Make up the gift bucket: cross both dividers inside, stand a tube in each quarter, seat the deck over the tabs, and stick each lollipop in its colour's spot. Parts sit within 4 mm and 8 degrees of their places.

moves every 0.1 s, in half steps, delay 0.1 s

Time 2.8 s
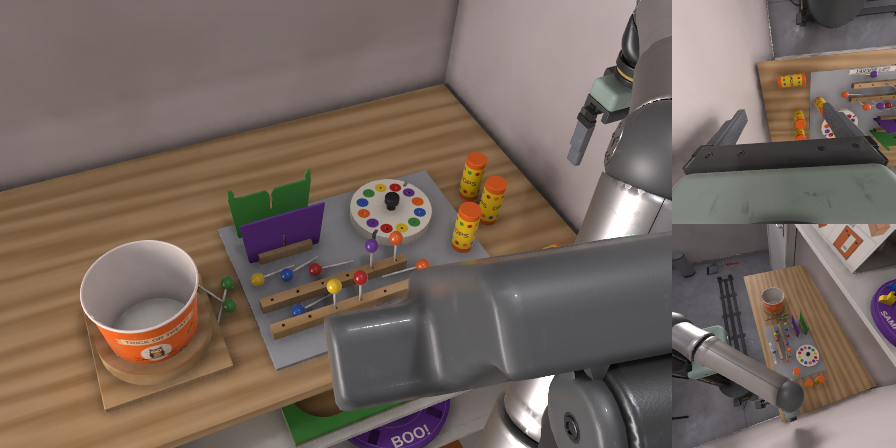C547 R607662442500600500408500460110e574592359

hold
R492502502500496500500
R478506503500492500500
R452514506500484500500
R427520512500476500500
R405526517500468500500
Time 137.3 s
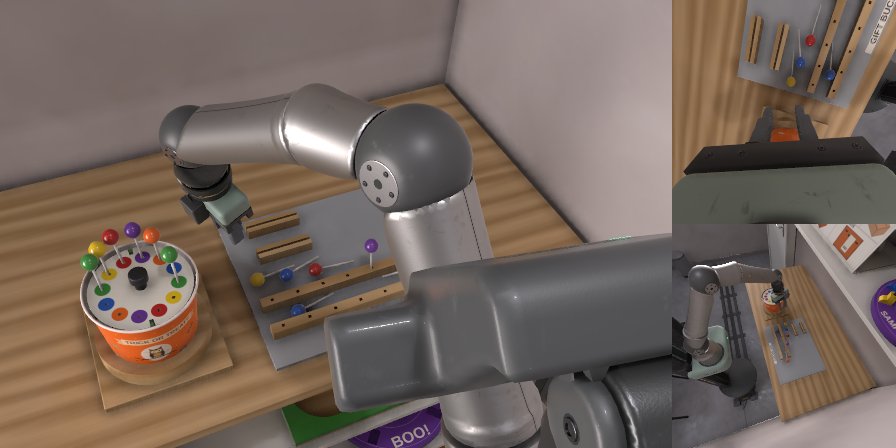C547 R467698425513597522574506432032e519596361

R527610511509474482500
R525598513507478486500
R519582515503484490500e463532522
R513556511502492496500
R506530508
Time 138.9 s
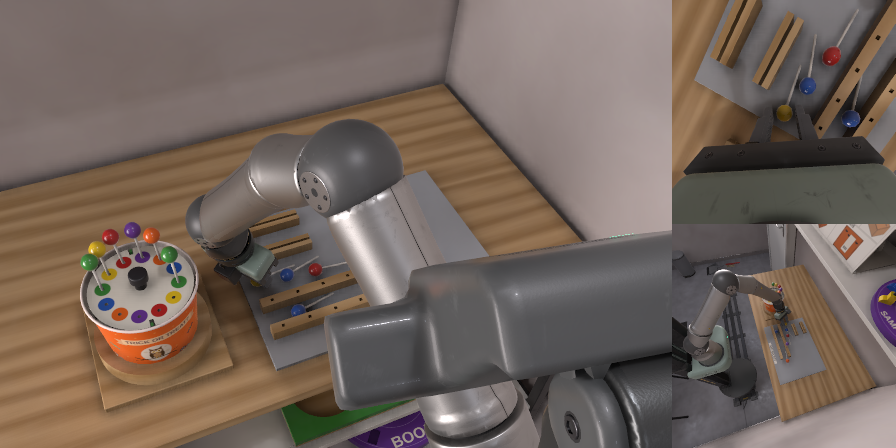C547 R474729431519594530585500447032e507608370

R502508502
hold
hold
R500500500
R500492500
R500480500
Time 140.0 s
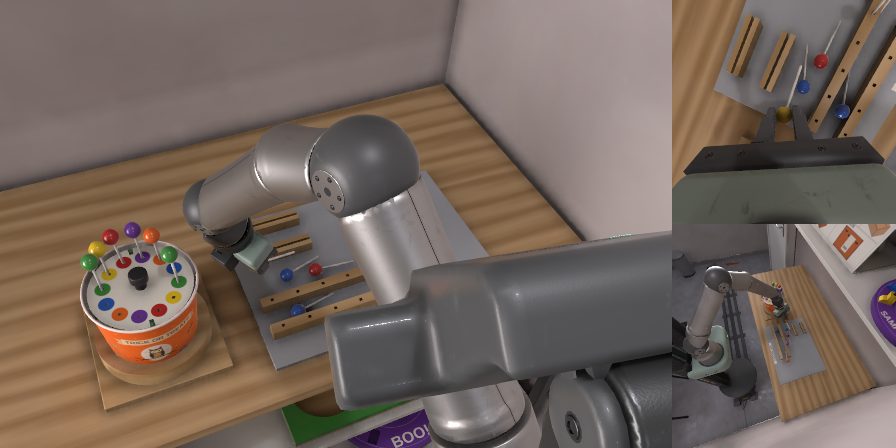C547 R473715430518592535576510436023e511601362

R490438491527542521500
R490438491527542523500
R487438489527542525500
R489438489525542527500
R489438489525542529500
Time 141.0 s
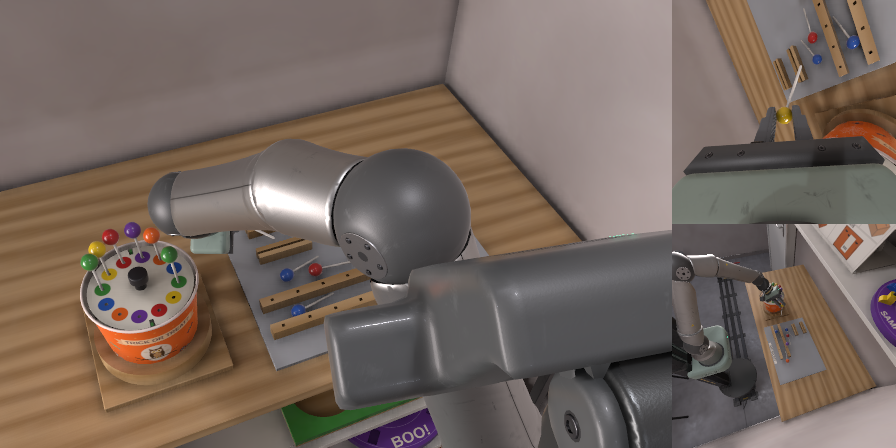C547 R467680424511574566491567426023e517587335

R479460475524536537500
R472476465524534539500
R468490456524532541500
R466494454524532541500
R463496452522530543500
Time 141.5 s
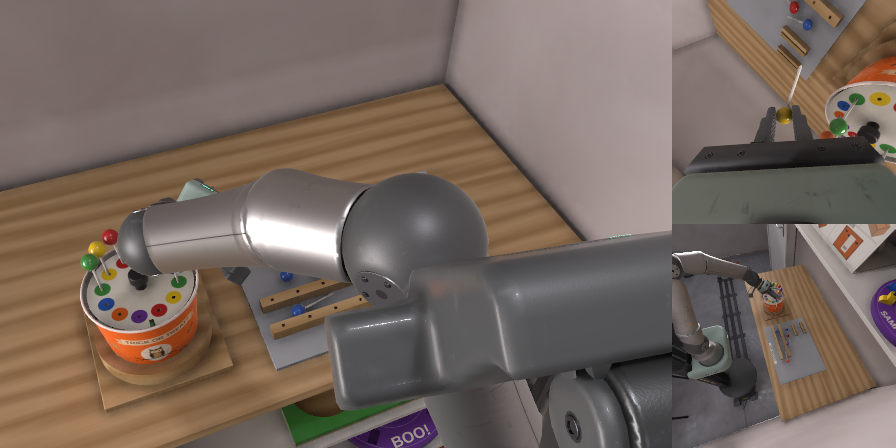C547 R459674413509562578445568452023e516586327

R461498450522528545500
R463498452522526545500
R466502454520524543500
R470508459518522539500
R478518471513516527500
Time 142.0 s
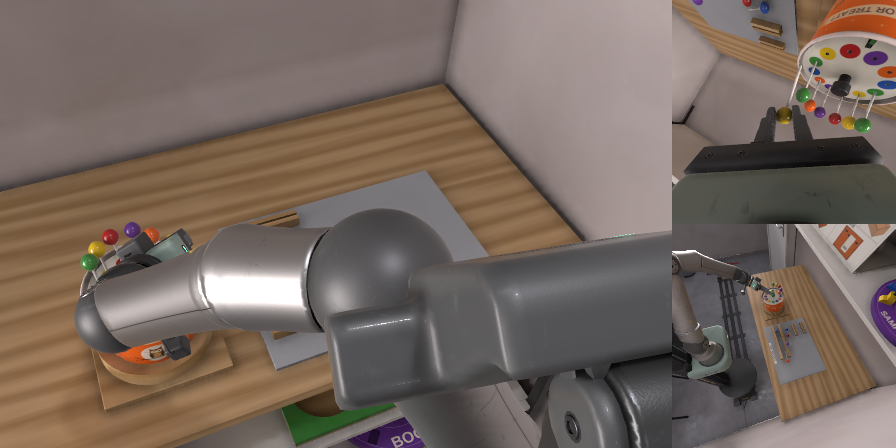C547 R450674400506548587413545481023e509588320

R487526483509508518500
R496522492504504508500
R498516498500502502500
hold
hold
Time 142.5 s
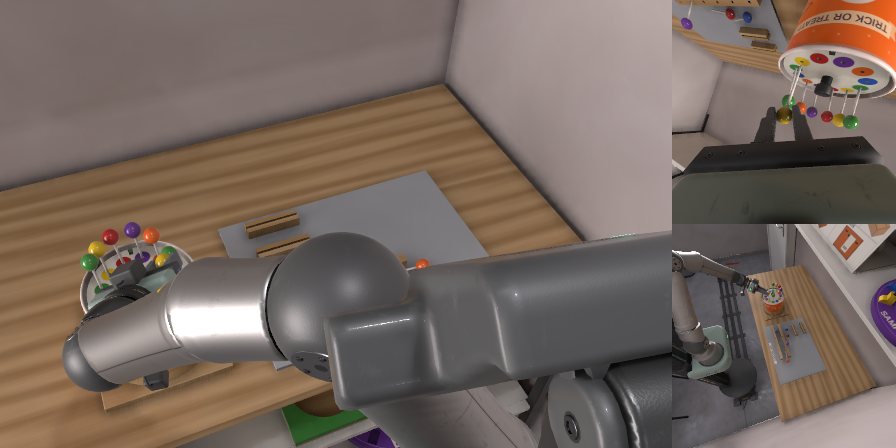C547 R448679398506545589409539487023e505591319

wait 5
R502502500
R502504500
R500506500
R500508500
R500508500
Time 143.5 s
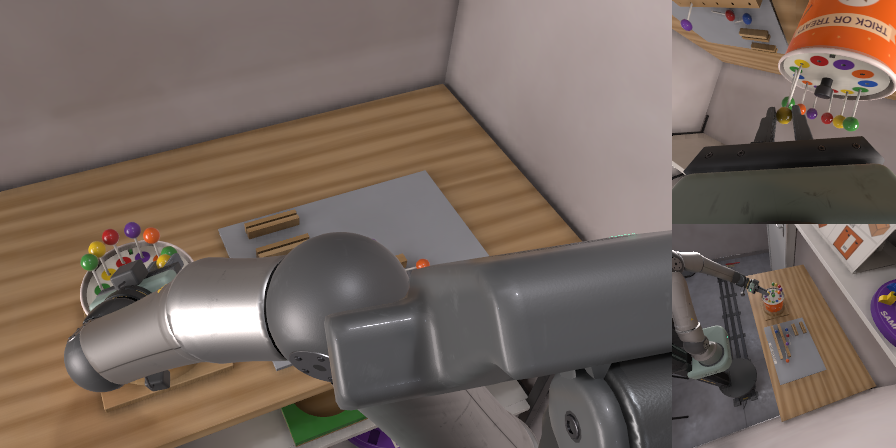C547 R448680398506545589409539487023e504591319

R500508500
R500506500
hold
hold
R500506500
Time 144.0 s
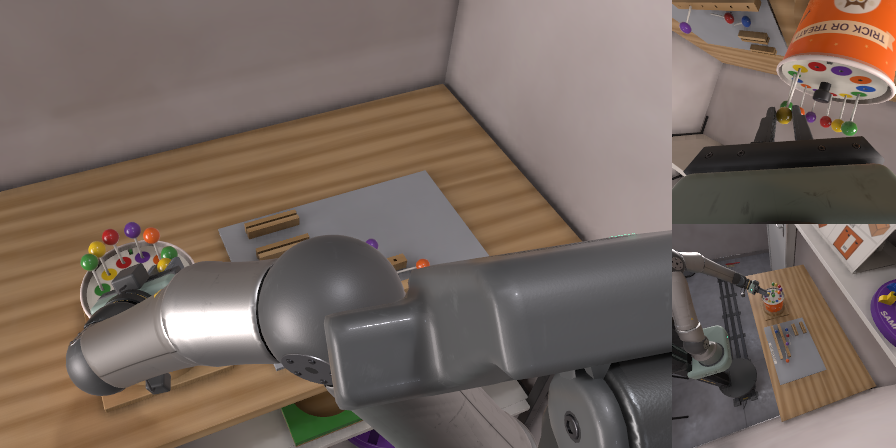C547 R448681398506545589409539487023e503592319

R500512498502500502500
R502516498
R502514498502500502510
R500508500502500500509
hold
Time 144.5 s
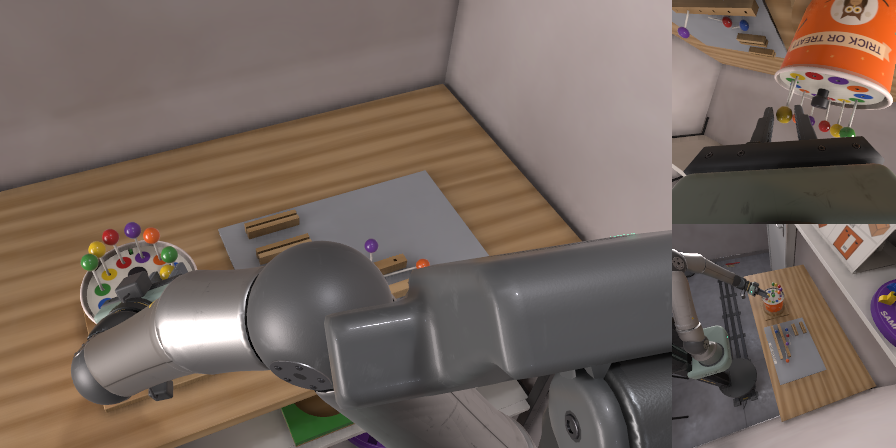C547 R448685398506544590409538487031e501593318

hold
R500498498
R499494490
R499486478500498498500
R499472472497494488500
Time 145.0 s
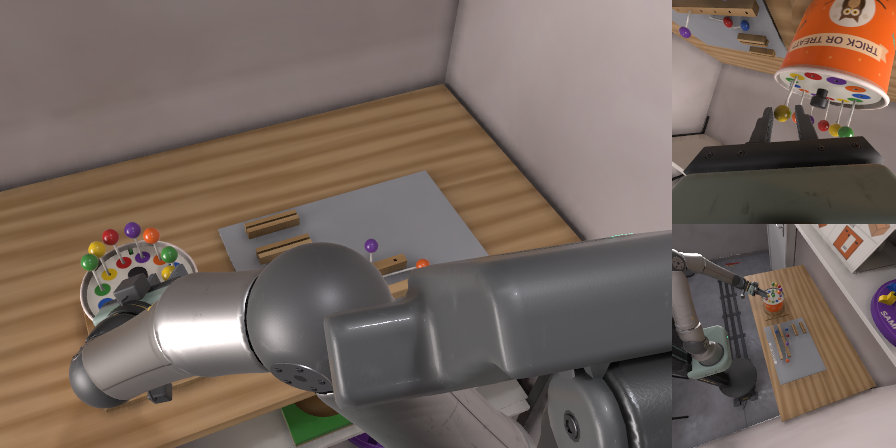C547 R448683395506544590409539487032e502592318

R503462474495490476500
R514464495490484464500
R525474519488480455509
R536488536489476450500
R542498542490476452500
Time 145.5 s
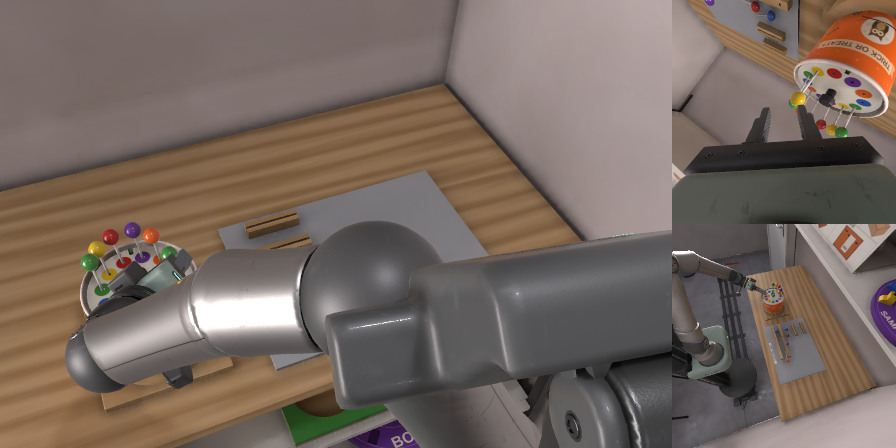C547 R453676396507549587432566469041e512587320

R546502546488476453500
R546502546487474451500
R548502546487472451500
R548502546486472453500
R544504546486472453500
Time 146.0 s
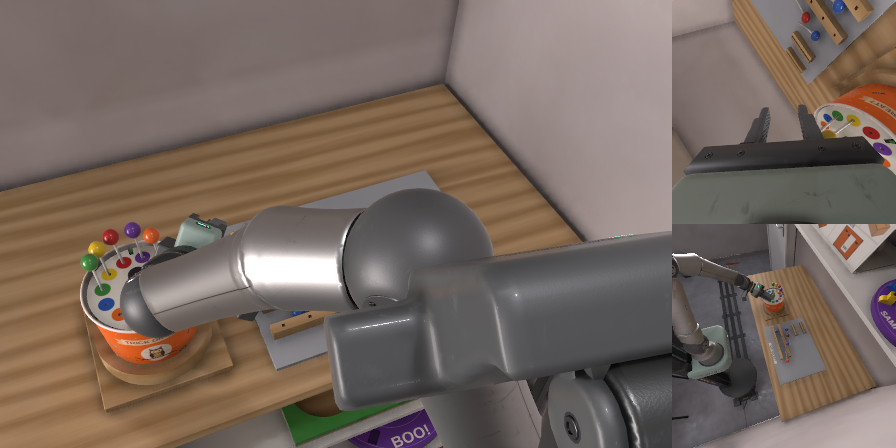C547 R466676409510555583477582448041e519585325

R542510542488472453500
R536526532488472455500
R527540525486472455500
R519552519486470455500
R517560515486468457500
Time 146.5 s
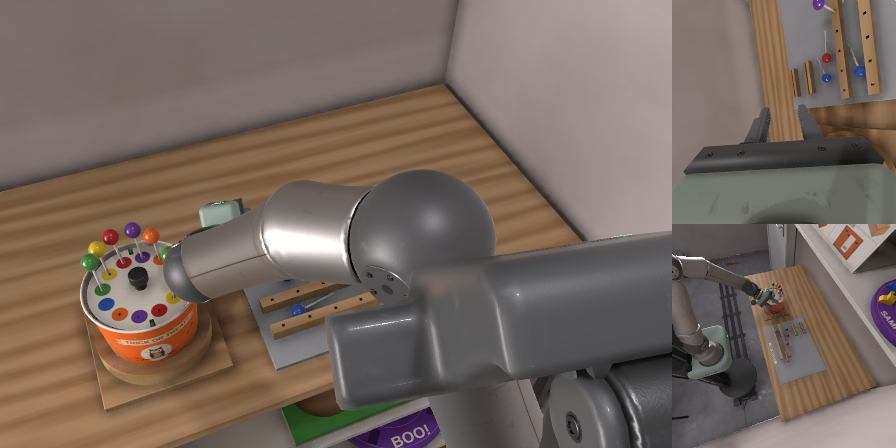C547 R475685418513560579529573439041e517586330

R517564513484468457500
R515564515484470457500e459524520
R515562513484468457500
R515562513484466457500
R517562515484466459500
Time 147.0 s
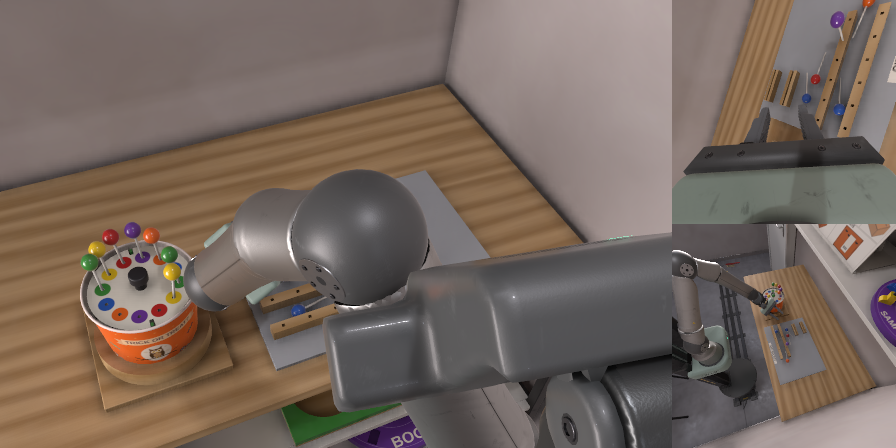C547 R479702422516566573573542446041e506592336

R515564513484466459500
R517564513484466461500
R517562517484468463500
R515556521486474471500
R513550523491482480500
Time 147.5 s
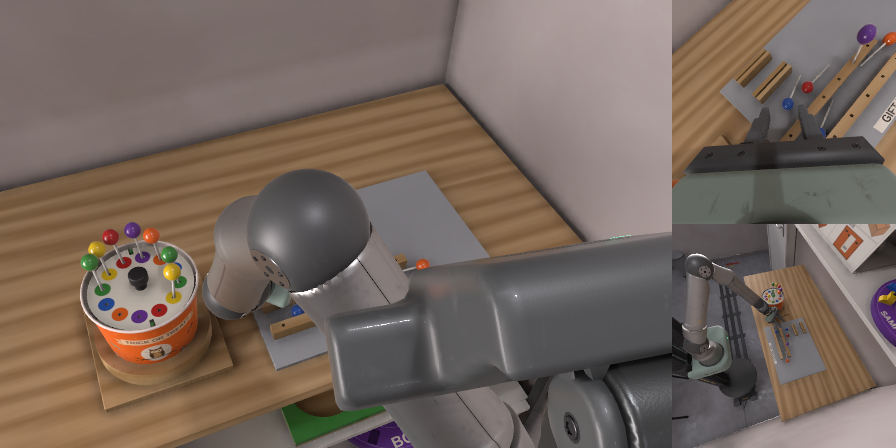C547 R484719427519570569595505469041e497601345

R509536522495490490500
R505520516
R502506508500500500500
hold
R500500500
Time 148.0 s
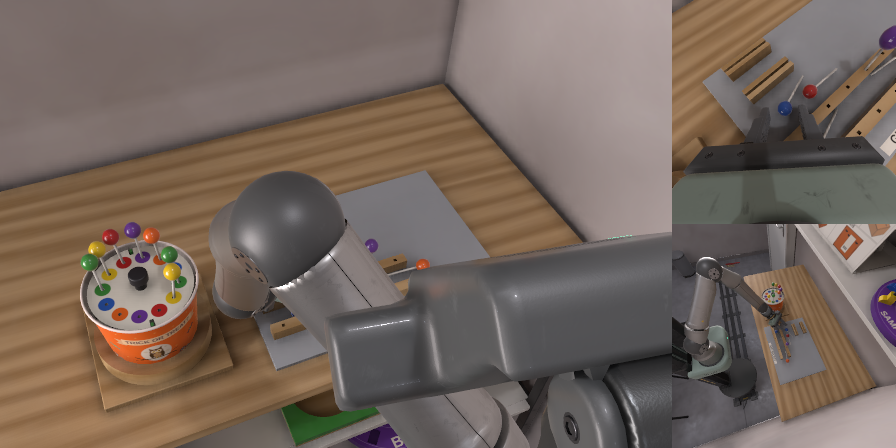C547 R485725430519571568596500473041e494605349

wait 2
R502504504
R502508508
R505514514
R505518516
R505516516
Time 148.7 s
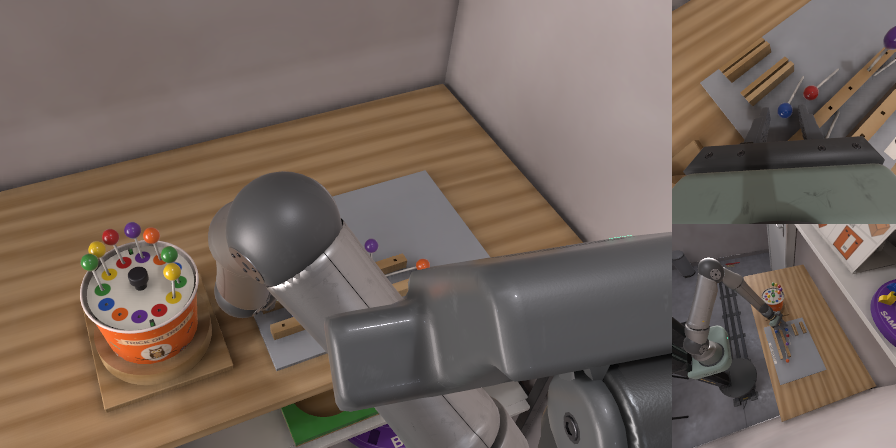C547 R486727433519571568596500473041e492608351

R503510510500500500460
R500504504
hold
R500500500
R500498500
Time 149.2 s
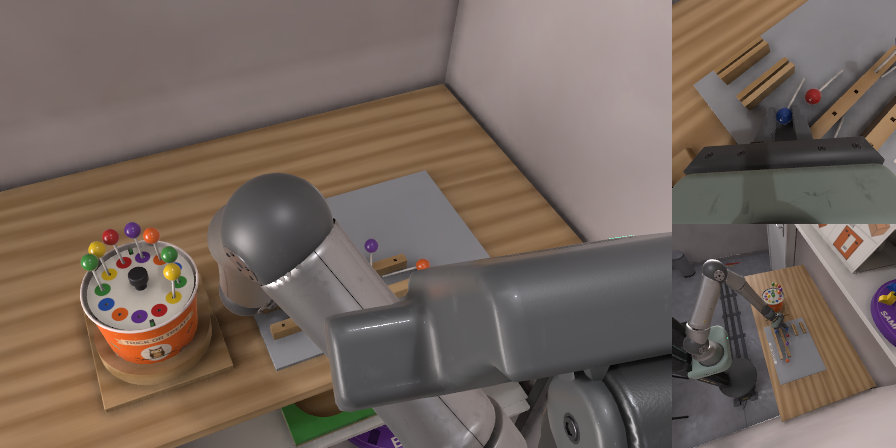C547 R486729434519571568596500473023e491609352

R500490500
R500478500
R498462498500504502500
R496450496502508506500
R488444495505518516500
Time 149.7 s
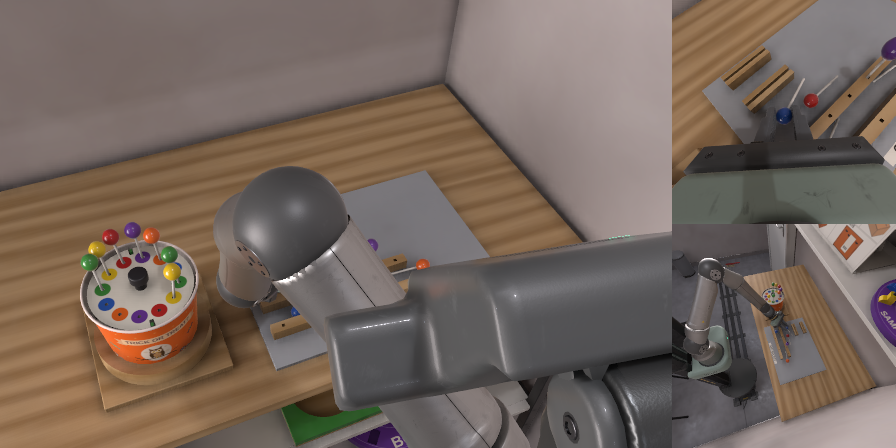C547 R486721434520571568595503470023e496604350

R482446491507530526500
R477448487510538532500
R475450485512540535500
R473450485512542537500
R473450485512544537500
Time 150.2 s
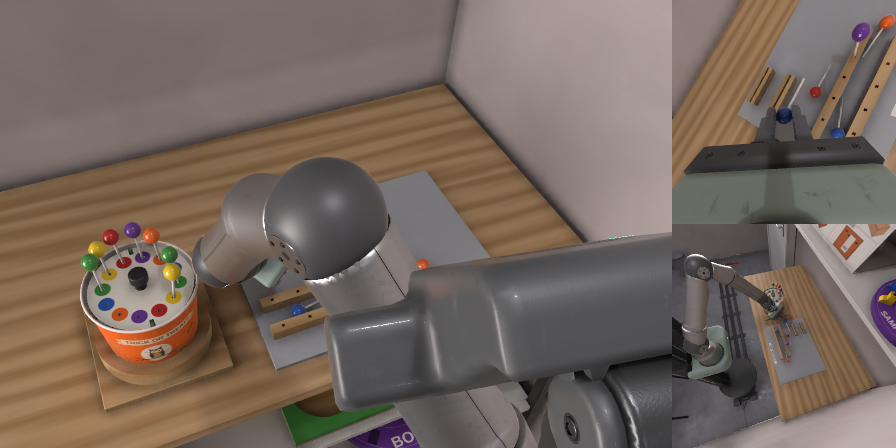C547 R479707430521571567574533441023e503597344

R475450485512542535500
R473450485514542535500
R475450485514542537500
R473448485514542537500
R475448487514544535500
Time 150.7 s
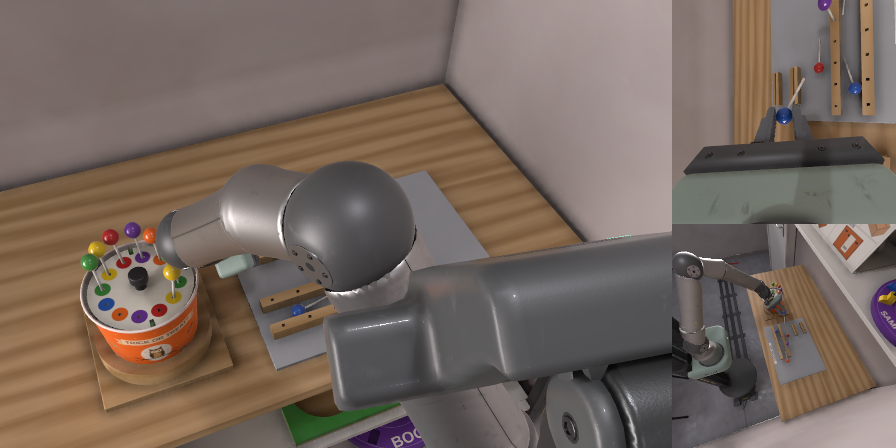C547 R472692426524571567528561426023e507592338

R473450487514544535500
R473450485514542535500
R473450483514542535500
R473452485514542537500
R471454485516542537500
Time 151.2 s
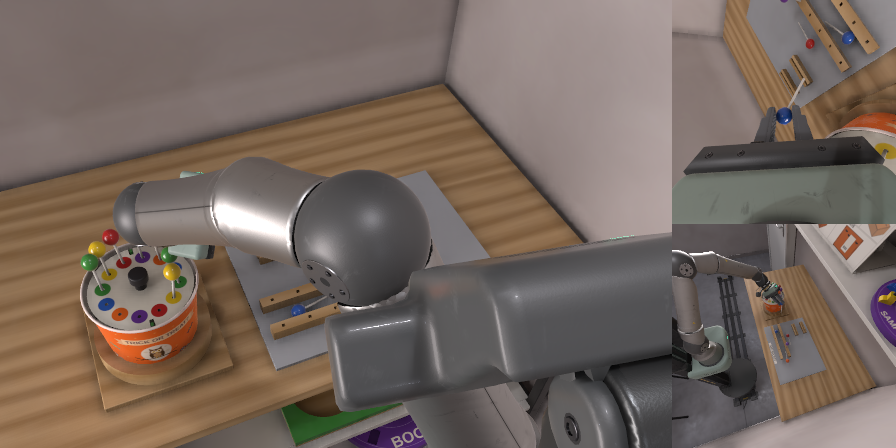C547 R465678422526571565474570434023e509590333

R467464482516542535500
R459478476516542535500
R455490474516542535500e467514482
R453498474516542535500
R451504472516540533500
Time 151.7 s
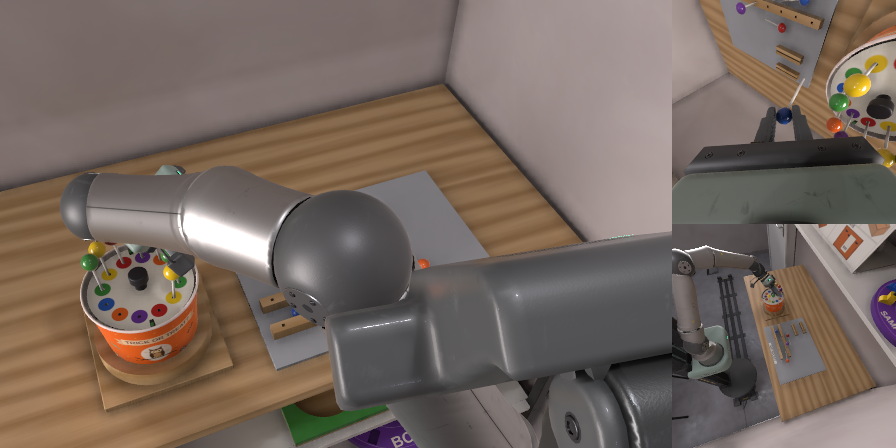C547 R453673415528571565429561464023e503593329

R457510476514536529500
R469520482511526521500
R482528491507516514500
R492526496
R498516498
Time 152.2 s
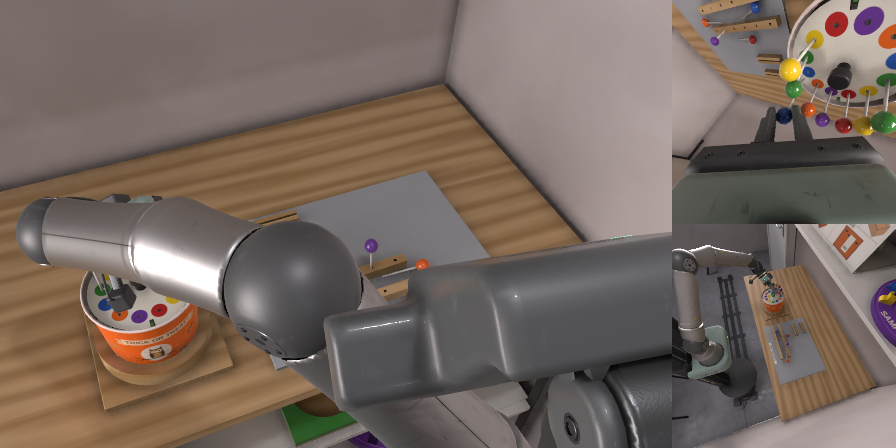C547 R446678411530570564414549486023e495598327

R500508498
hold
R500500502500500500500
hold
R500500500
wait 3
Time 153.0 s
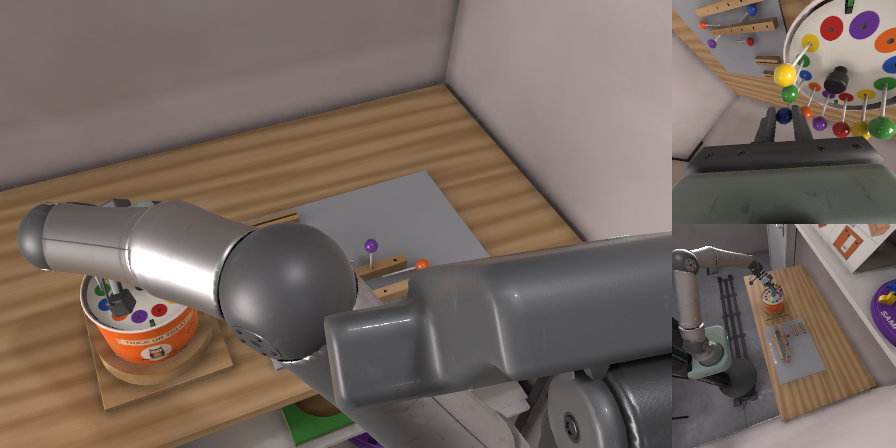C547 R446679411530570564414549486023e495598327

R500502500
R500504498
R500506498
R500508500
R500510500
R500508500
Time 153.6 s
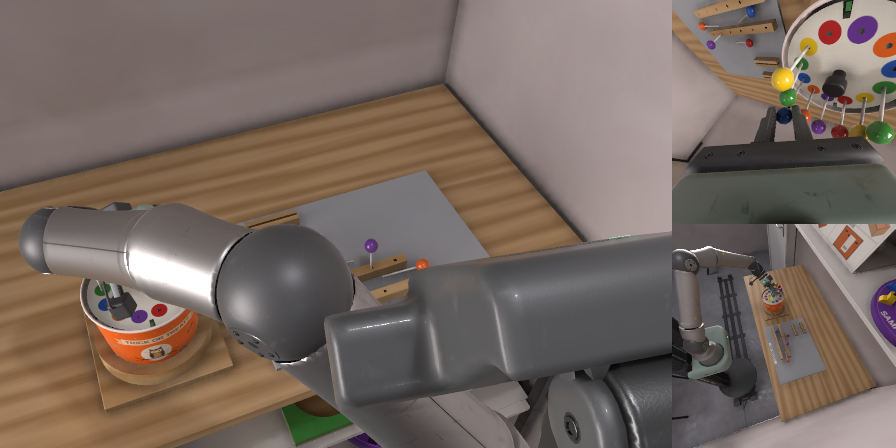C547 R446681411530570564414549486023e494598327

R500504500
hold
hold
R500506500
R500512498502500498500
R498516498504500498500
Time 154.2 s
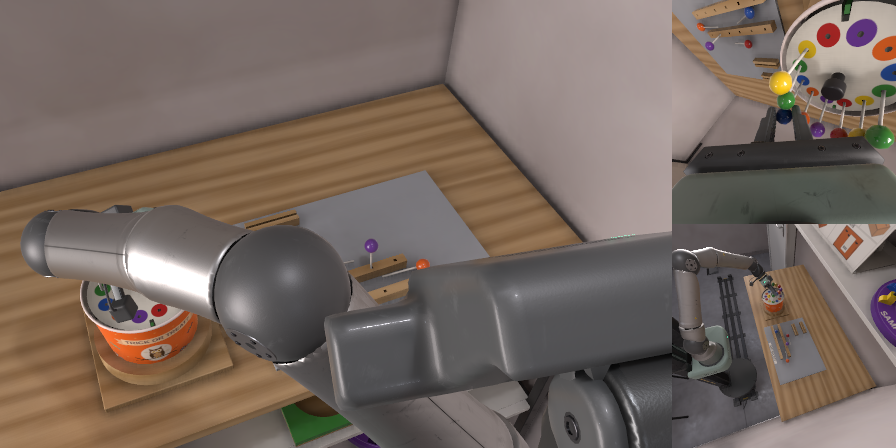C547 R446683411530570565414549486023e493599327

R498514498504500498510
R500508500502500498509
hold
hold
R500498498
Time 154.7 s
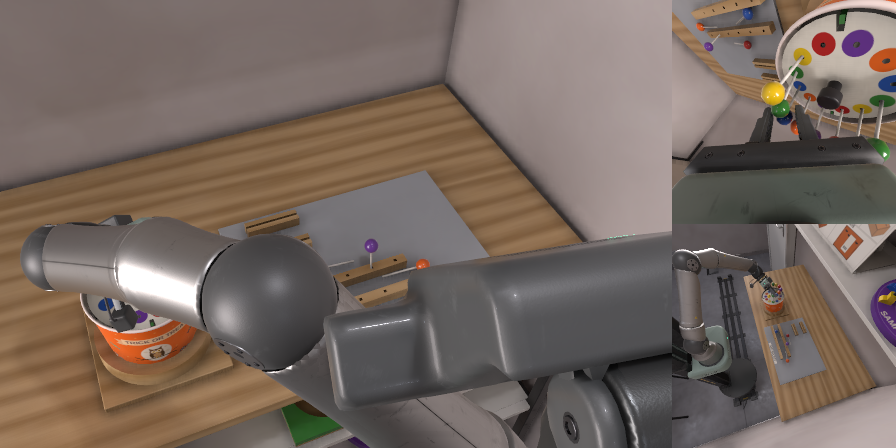C547 R446685411531568566415551487032e492600326

R495490490498500500500
R493478482498498498500
R497460480492492490500
R507450484483484481500
R536460496477476473500
